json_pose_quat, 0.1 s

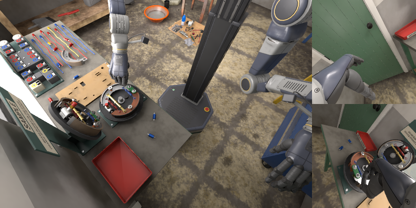R 437 -212 86, 0 0 -100, 86 50 0, 0, tips 17 39 107, 19 54 108, 6 44 74, -10 40 66, -22 39 60. L 443 404 164, 29 0 -96, -96 0 -29, 96, tips 15 12 123, 21 -106 124, 4 -106 125, -13 -107 122, -28 -104 102. Base. Camera 700 138 640, -40 -27 -88, -59 81 2
{"right": {"position": [0.437, -0.212, 0.086], "rotation": [0.002, -0.498, -0.867, 0.000], "gripper": 0.000, "thumb": [0.017, 0.039, 0.107], "index": [0.019, 0.054, 0.108], "middle": [0.006, 0.044, 0.074], "ring": [-0.010, 0.040, 0.066], "little": [-0.022, 0.039, 0.060]}, "left": {"position": [0.443, 0.404, 0.164], "rotation": [0.105, -0.700, 0.698, -0.105], "gripper": 0.096, "thumb": [0.015, 0.012, 0.123], "index": [0.021, -0.106, 0.124], "middle": [0.004, -0.106, 0.125], "ring": [-0.013, -0.107, 0.122], "little": [-0.028, -0.104, 0.102]}, "base": [0.000, 0.000, 0.000]}

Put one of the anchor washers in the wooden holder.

{"right": {"position": [0.440, -0.198, 0.090], "rotation": [0.002, -0.487, -0.874, 0.000], "gripper": 0.008, "thumb": [0.018, 0.031, 0.107], "index": [0.018, 0.063, 0.107], "middle": [0.006, 0.044, 0.075], "little": [-0.021, 0.039, 0.060]}, "left": {"position": [0.442, 0.404, 0.164]}}
